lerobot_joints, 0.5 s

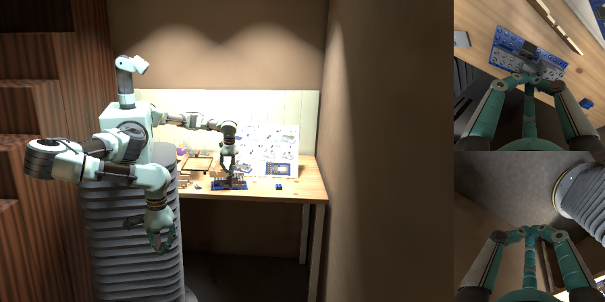R joints 67 124 -82 134 -114 86 84, 149 -518 170, 1 -1 -100, 14 99 0, 0, tips 0 -7 146, 7 5 146, -6 5 146. L joints 64 45 -69 107 -147 119 68, 469 230 91, -1 -1 -100, 64 77 -1, 1, tips 0 6 148, 8 -5 147, -9 -5 147. Torso joints 410. Base. Camera 226 -1427 810, 13 93 -34, 99 -14 -1
{"right_j1.pos": 66.6, "right_j2.pos": 123.7, "right_j3.pos": -82.1, "right_j4.pos": 134.0, "right_j5.pos": -114.3, "right_j6.pos": 85.8, "right_j7.pos": 84.1, "right_grip.pos": 0, "right_thumb_x.pos": 0.0, "right_thumb_y.pos": -6.8, "right_thumb_z.pos": 146.3, "right_index_x.pos": 7.4, "right_index_y.pos": 4.7, "right_index_z.pos": 146.0, "right_middle_x.pos": -5.8, "right_middle_y.pos": 4.8, "right_middle_z.pos": 146.3, "left_j1.pos": 64.1, "left_j2.pos": 44.6, "left_j3.pos": -69.0, "left_j4.pos": 106.9, "left_j5.pos": -146.6, "left_j6.pos": 119.2, "left_j7.pos": 67.9, "left_grip.pos": 1, "left_thumb_x.pos": 0.0, "left_thumb_y.pos": 6.2, "left_thumb_z.pos": 147.5, "left_index_x.pos": 8.2, "left_index_y.pos": -4.9, "left_index_z.pos": 147.4, "left_middle_x.pos": -8.7, "left_middle_y.pos": -5.1, "left_middle_z.pos": 147.1, "t1.pos": 410.3, "forward.pos": 0.0, "left.pos": 0.0, "turn_left.pos": 0.0}

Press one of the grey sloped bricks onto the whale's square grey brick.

{"right_j1.pos": 66.5, "right_j2.pos": 123.5, "right_j3.pos": -82.0, "right_j4.pos": 133.9, "right_j5.pos": -114.3, "right_j6.pos": 85.9, "right_j7.pos": 84.2, "right_grip.pos": 0, "right_thumb_x.pos": 0.0, "right_thumb_y.pos": -3.8, "right_thumb_z.pos": 145.3, "right_index_x.pos": 3.3, "right_index_y.pos": 3.6, "right_index_z.pos": 144.1, "right_middle_x.pos": -1.6, "right_middle_y.pos": 1.9, "right_middle_z.pos": 143.8, "left_j1.pos": 61.9, "left_j2.pos": 44.1, "left_j3.pos": -69.4, "left_j4.pos": 105.9, "left_j5.pos": -148.2, "left_j6.pos": 116.8, "left_j7.pos": 68.6, "left_grip.pos": 8, "left_thumb_x.pos": 0.0, "left_thumb_y.pos": -14.1, "left_thumb_z.pos": 134.3, "left_index_x.pos": -16.5, "left_index_y.pos": 9.9, "left_index_z.pos": 128.6, "left_middle_x.pos": 15.7, "left_middle_y.pos": 8.8, "left_middle_z.pos": 129.0, "t1.pos": 410.2, "forward.pos": -0.2, "left.pos": 0.1, "turn_left.pos": 0.0}
